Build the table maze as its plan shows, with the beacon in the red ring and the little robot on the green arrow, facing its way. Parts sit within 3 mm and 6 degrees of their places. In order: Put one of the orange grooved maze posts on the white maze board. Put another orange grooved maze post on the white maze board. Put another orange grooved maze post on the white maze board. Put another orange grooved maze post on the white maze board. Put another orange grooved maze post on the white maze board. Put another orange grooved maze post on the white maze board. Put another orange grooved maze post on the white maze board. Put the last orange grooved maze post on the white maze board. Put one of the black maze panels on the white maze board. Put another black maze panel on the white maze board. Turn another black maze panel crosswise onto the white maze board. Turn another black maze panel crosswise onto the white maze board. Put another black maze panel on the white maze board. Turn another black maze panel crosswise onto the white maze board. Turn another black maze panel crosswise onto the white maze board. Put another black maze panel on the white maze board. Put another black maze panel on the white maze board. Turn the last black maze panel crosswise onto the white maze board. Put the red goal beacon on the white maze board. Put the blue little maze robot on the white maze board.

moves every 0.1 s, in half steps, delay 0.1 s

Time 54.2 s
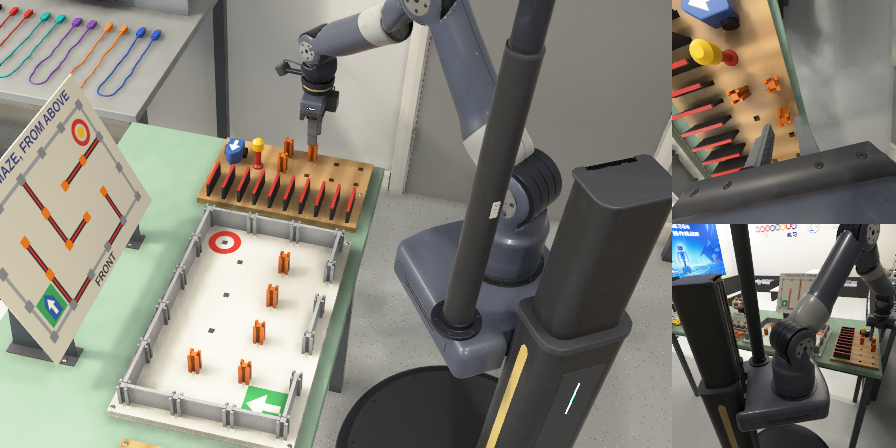C543 R506777610499600500521500598032e552663566

R502546499
R502544499
R502526499
R502512499
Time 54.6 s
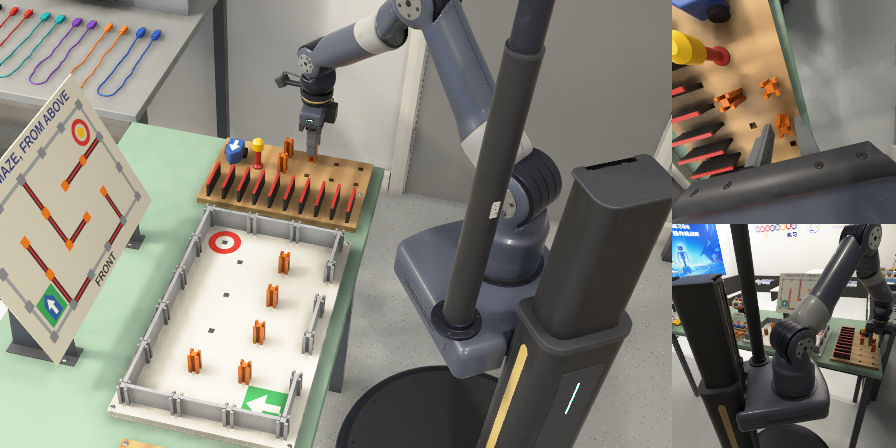C543 R506786610499600500521500598032e549667569

hold
hold
R502498499500500500469
hold
hold
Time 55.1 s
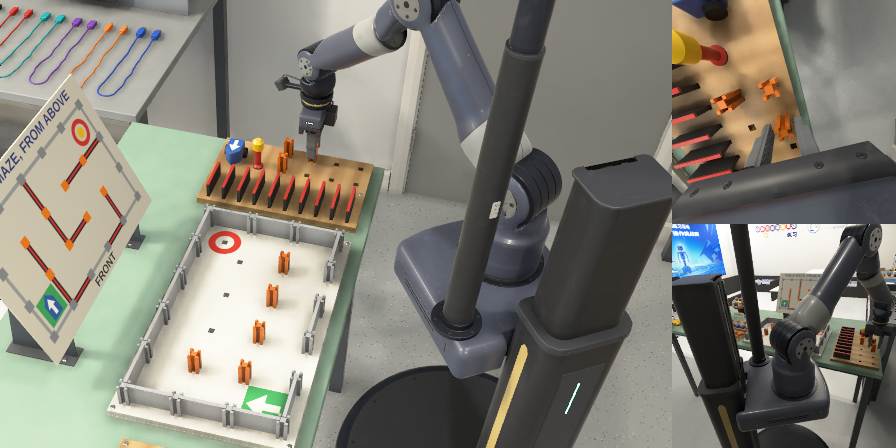C543 R506786610500600500521500598026e549667569

hold
hold
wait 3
R504478498
R503454496
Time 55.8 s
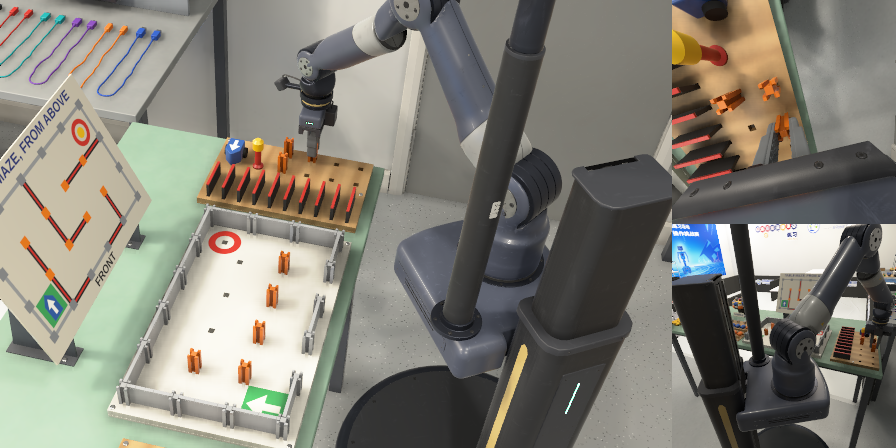C543 R506786610500600500521500598018e549666568

R497430481
R488420464
R480430436
R473448415
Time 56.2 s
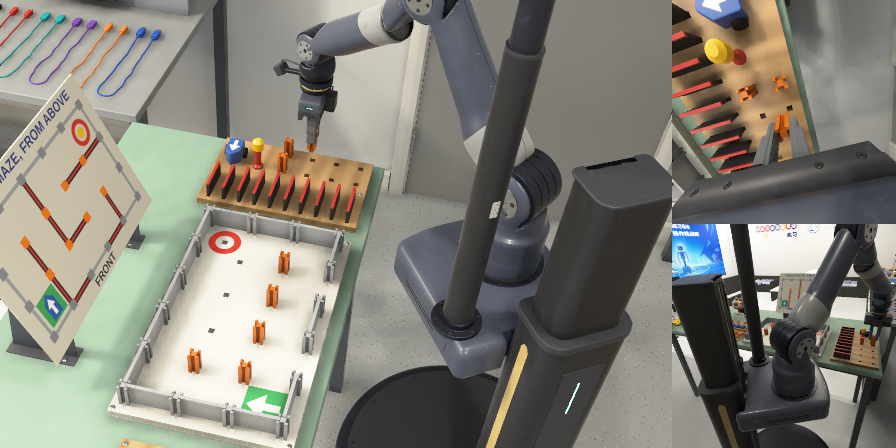C543 R504771605499600501521499598018e554658559

R469466403
R469478401
R467488398
R467492398
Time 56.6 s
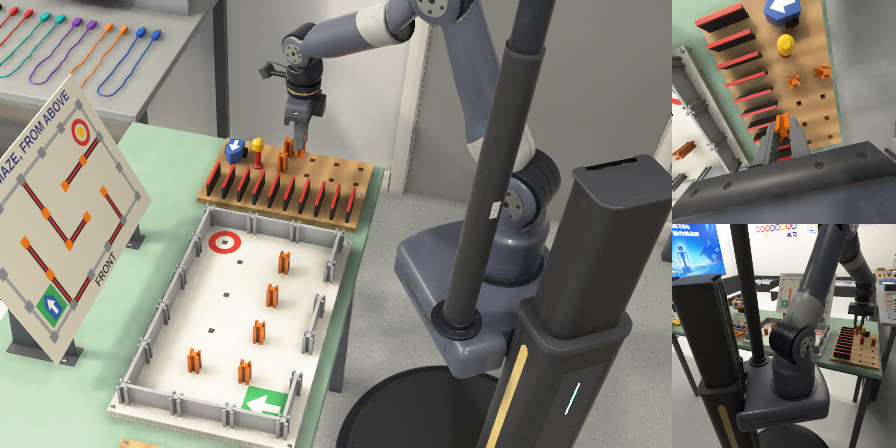C543 R498765587500600501521499598018e554654550

R467496398
R468498400
R468498400
R468500400
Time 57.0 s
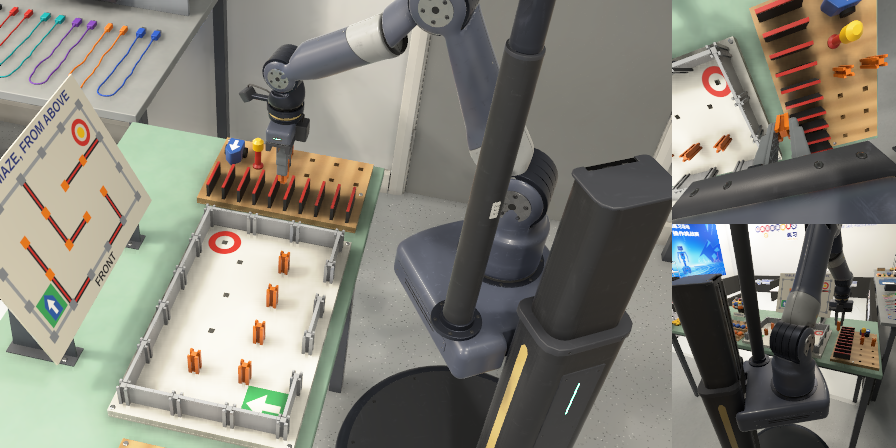C543 R489764561500600501521499598018e551652538

R468500400
R468498400
R467498398
R468500400
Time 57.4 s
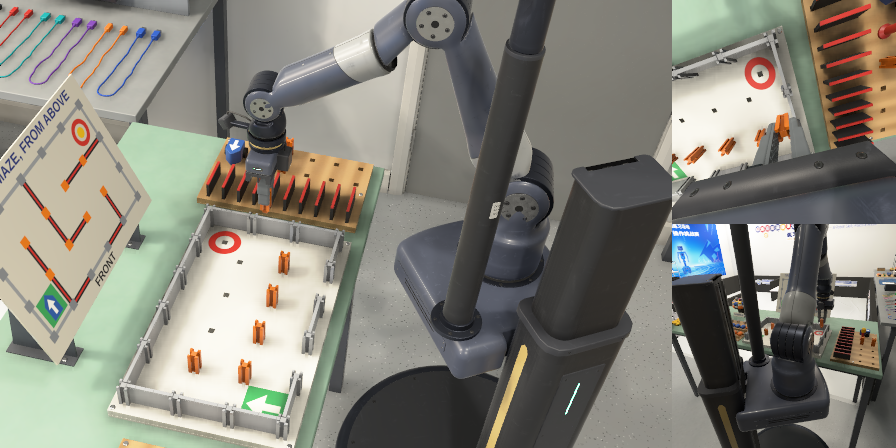C543 R482764542500600501521500598018e549653531

R468500400
R467498398
R465498399
R466502400
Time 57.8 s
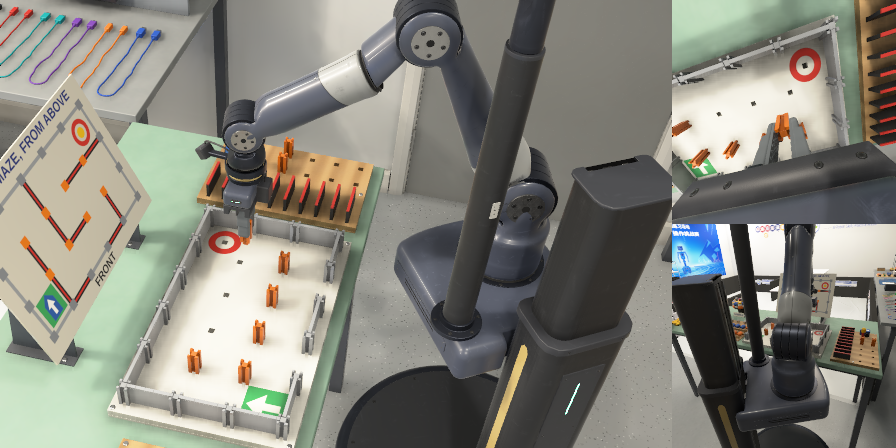C543 R474764516500600500521500598018e543657519

R466508400
R469516401
R470532408
R474546421
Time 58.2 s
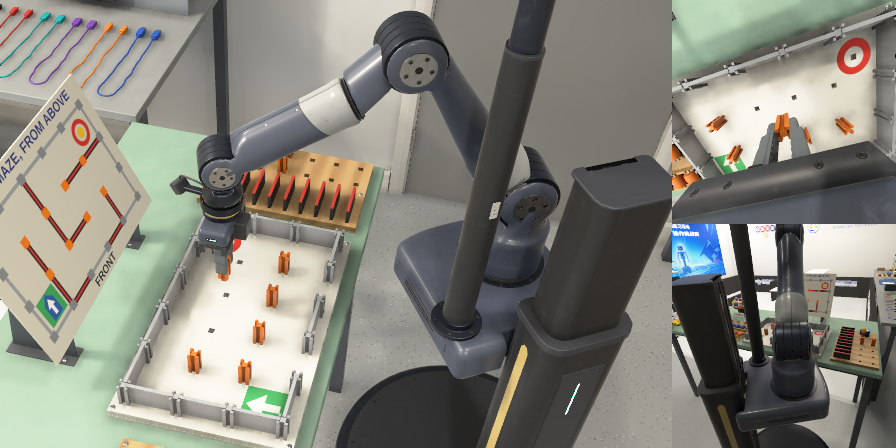C543 R466767494500600500521500598018e535664509

R485552449
R492546477
R499528494
hold
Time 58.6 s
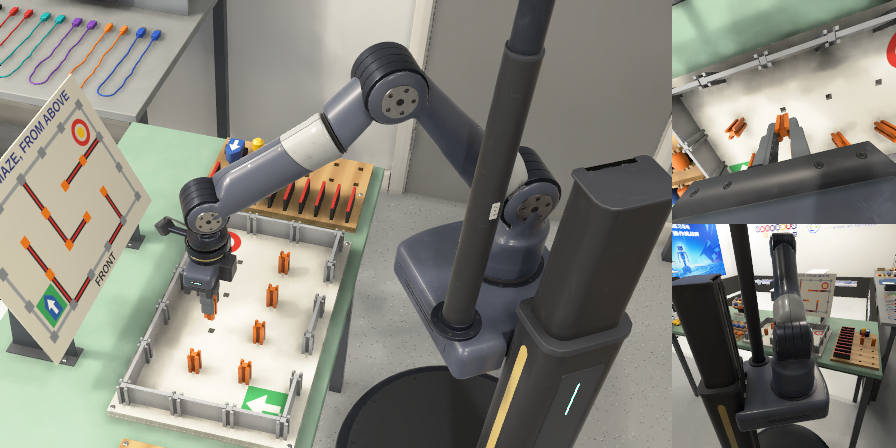C543 R463778485500600500521500598018e530670504

hold
R501498502
R501502502
R502512504
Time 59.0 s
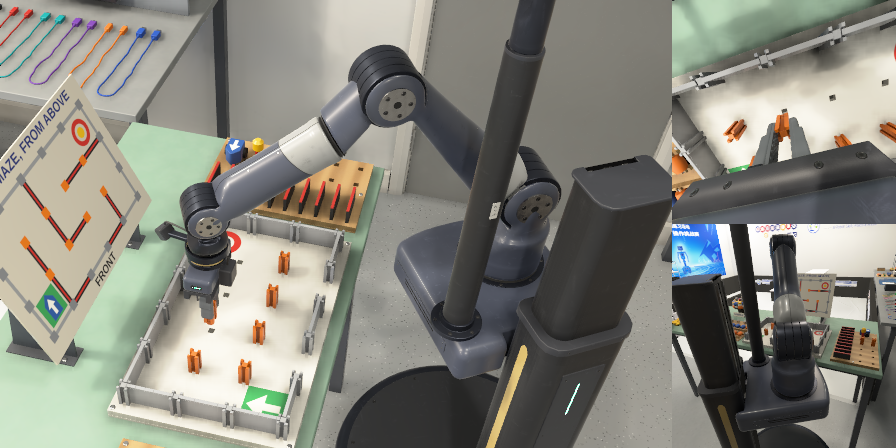C543 R463778485499600500521500598018e530670504

R502522504
R502526504
R501524502
R501520502
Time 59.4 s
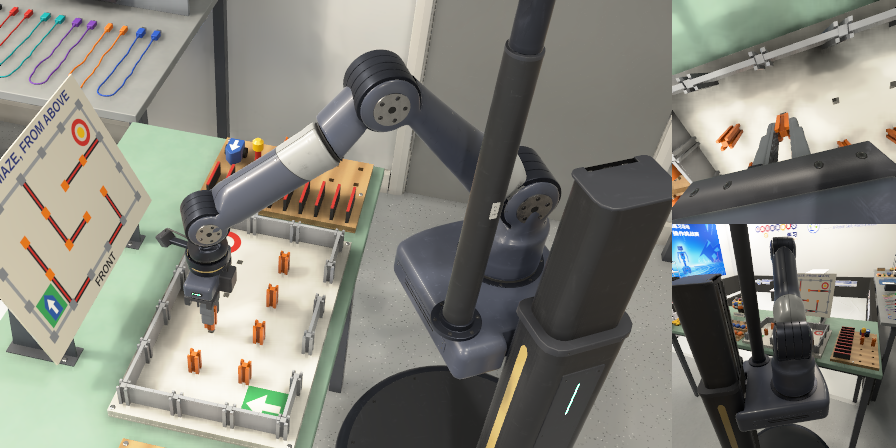C543 R463783485500600500521500598018e529672504

R503518501
R501510502
hold
hold
R501500502500500500514
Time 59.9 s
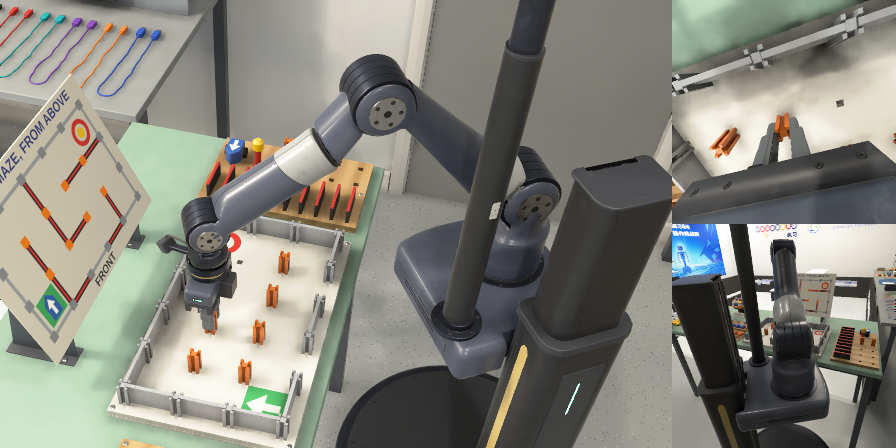C543 R463786485500600500521500598018e527674504

hold
hold
hold
R502492499
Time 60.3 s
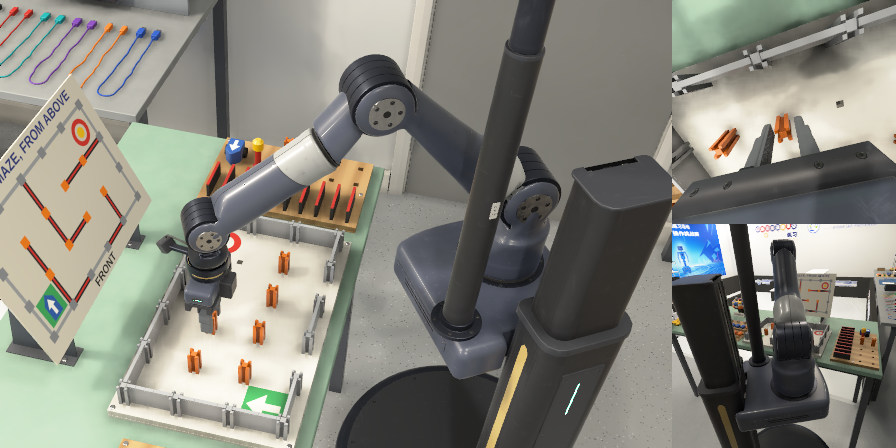C543 R463786485500600500521500598032e527674504

R502478499
R501460502
R502444504
R508448523
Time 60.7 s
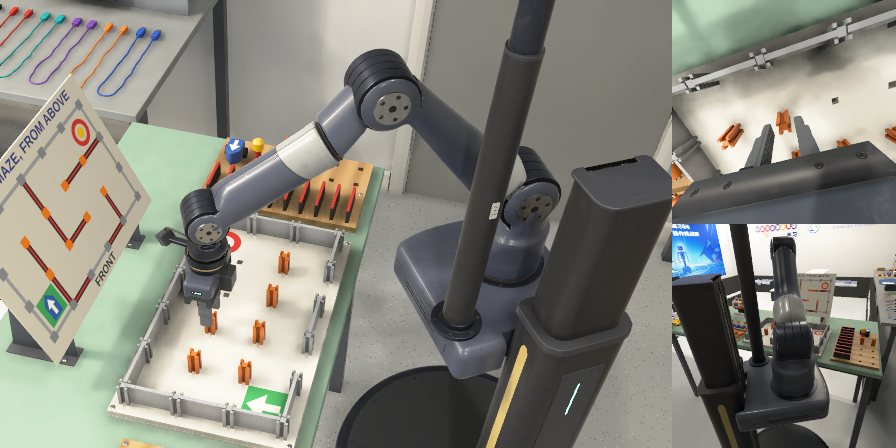C543 R463778485499600500521500598032e530670504

R515464560
R522482590
R525492600
R527498603
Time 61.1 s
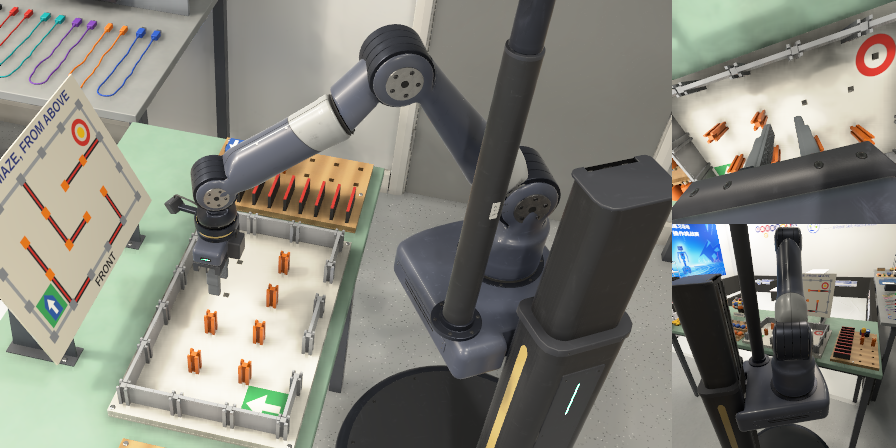C543 R467773502499600499521501598032e535664513

R525500604
R525498604
R526498601
R526498601
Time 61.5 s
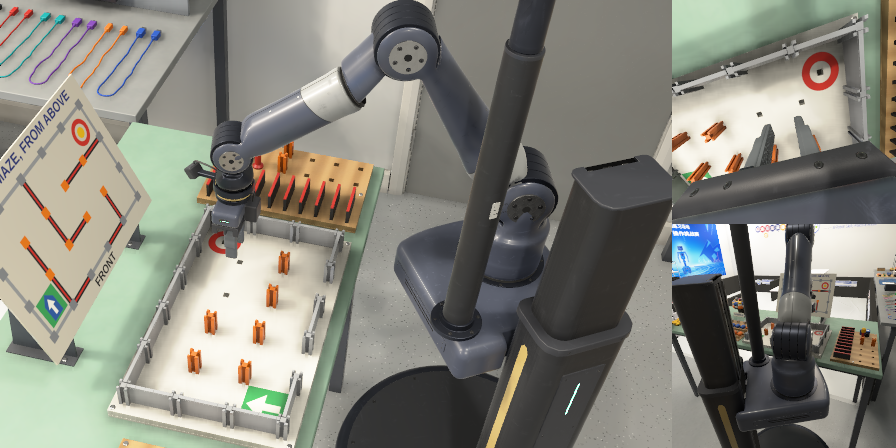C543 R471773522499600499521501598032e537661522

R525500604
R526500601
R526498601
R526498601
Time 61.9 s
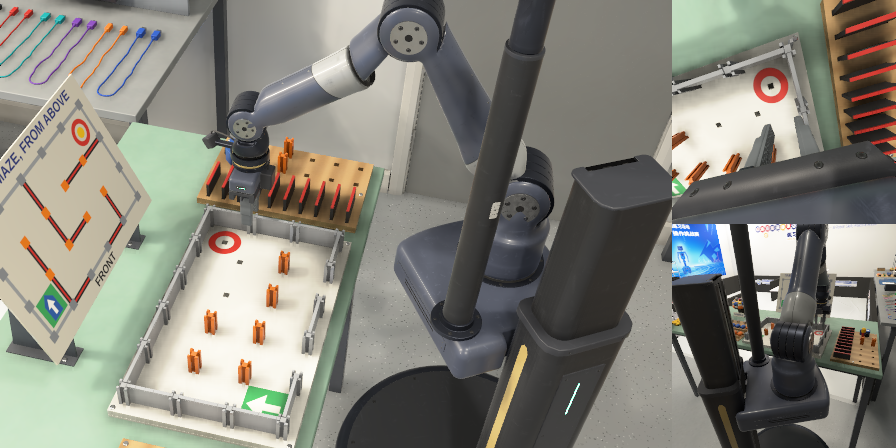C543 R477774547499600499521501598032e541659535

R525498600
R524498602
R524500602
R526500601
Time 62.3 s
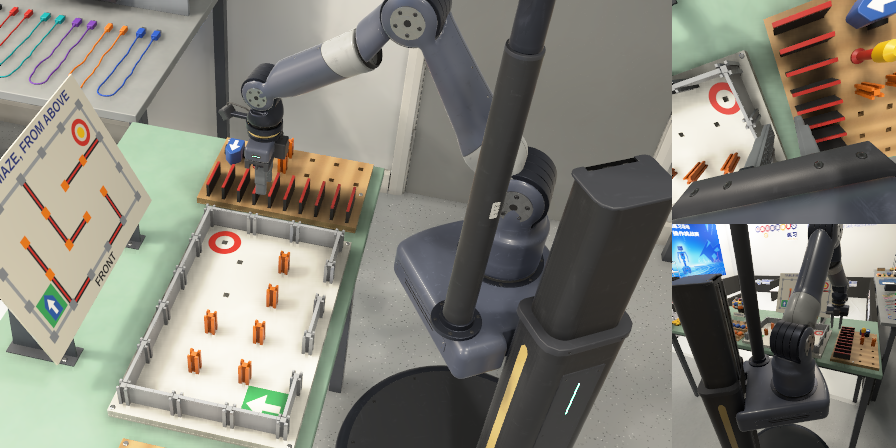C543 R482774570499600500521501598032e543660545

R527498603
R525500600
R523502596
R520510582
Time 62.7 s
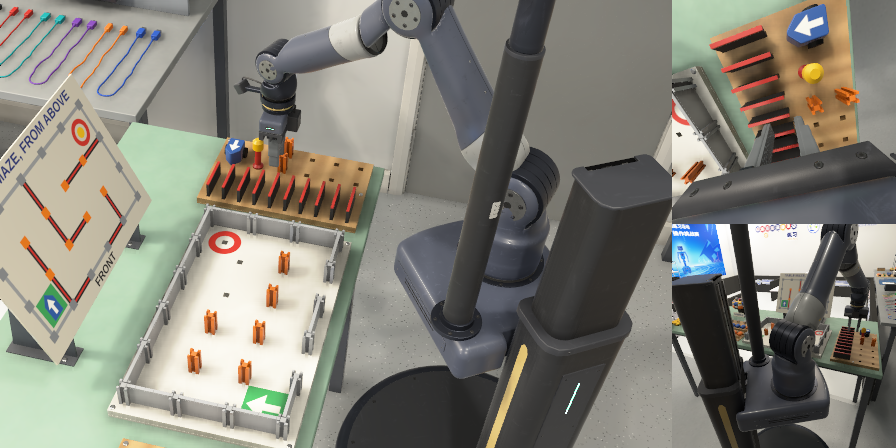C543 R487774589500600500521500598032e544662553

R514518553
R508518528
R506508511
hold
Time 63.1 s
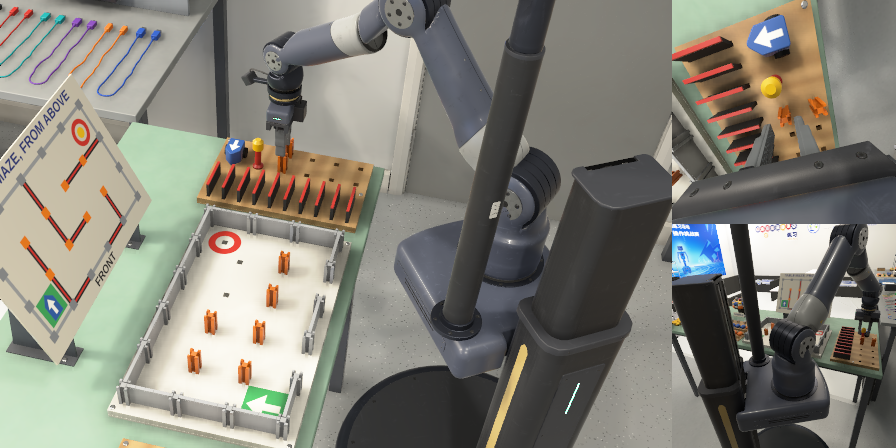C543 R489777600500600500521500598032e544666561

hold
hold
R501524497
R501546497
R502544499
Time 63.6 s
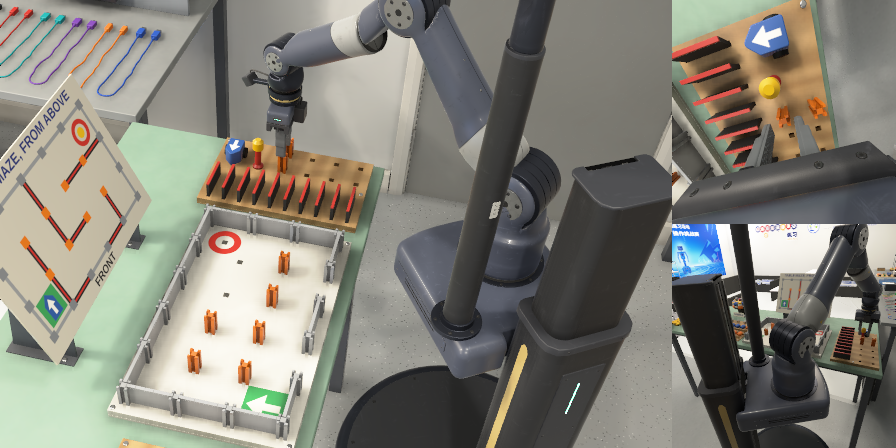C543 R489781600500600500521500598032e542669562

R502526499
R504512498
hold
hold
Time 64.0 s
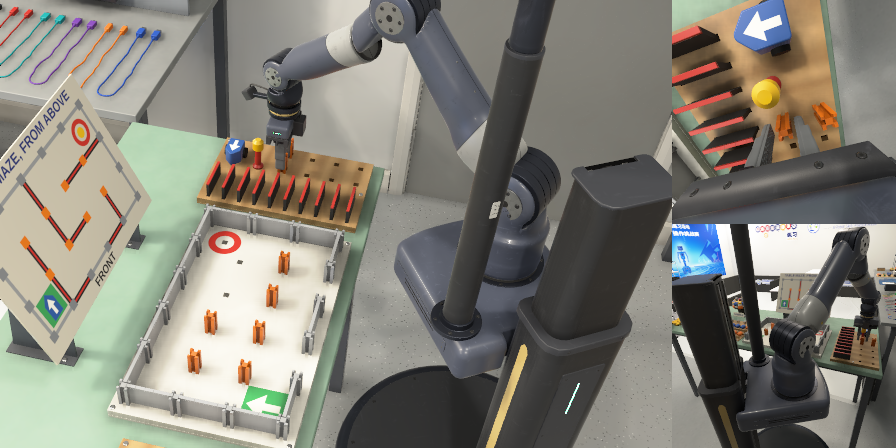C543 R489786600500600500521500598032e540670563

R502498499501500502469
hold
R502498499500500500500
hold
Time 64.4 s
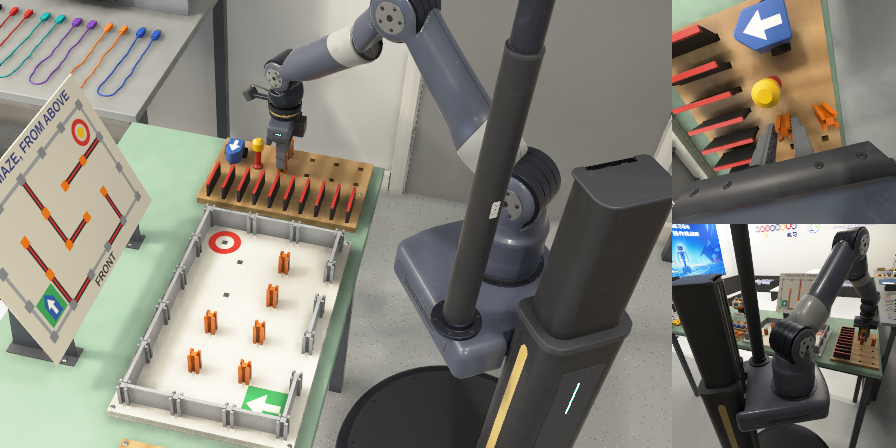C543 R489786600499600500521500598018e541670563

R502498499
hold
hold
R502476499
R501454497
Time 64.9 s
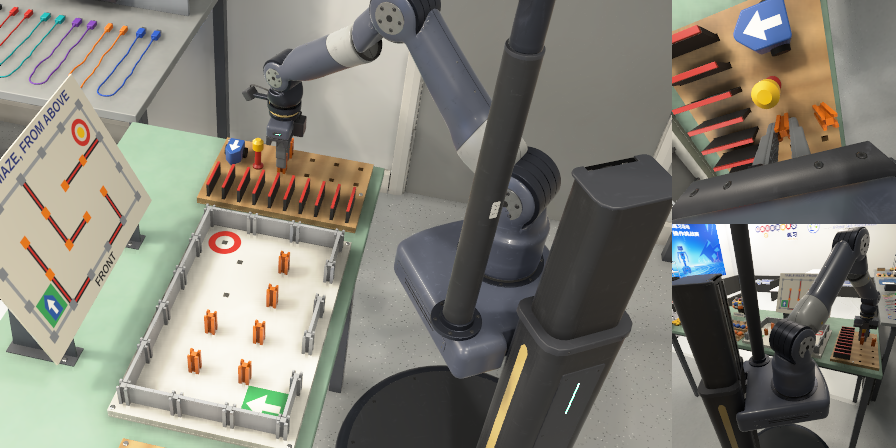C543 R489785600500600500521500598018e541669563

R498432483
R494422463
R488428434
R483448416
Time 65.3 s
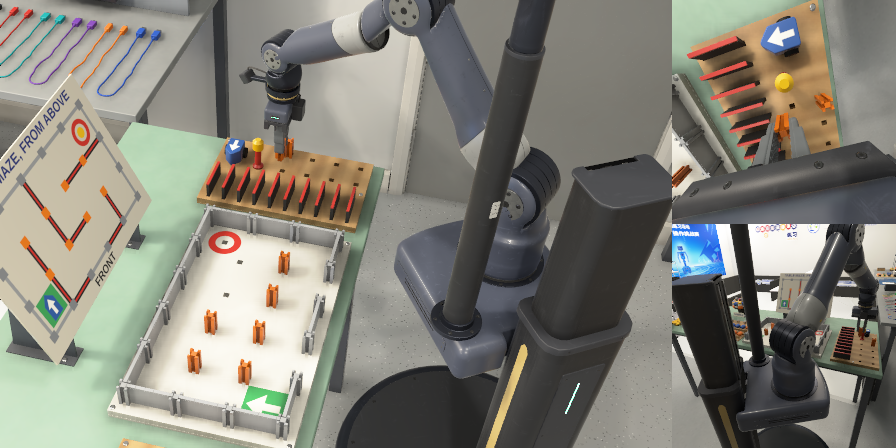C543 R487770592499600501521500598018e546661555

R478466403
R478478398
R479486396
R478492398
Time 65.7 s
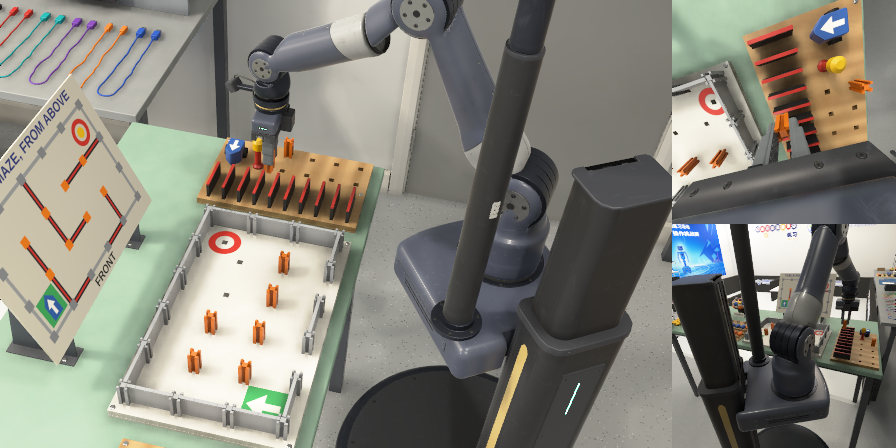C543 R483765573499600501521499598018e547657546

R477498397
R476498395
R477498397
R478498398
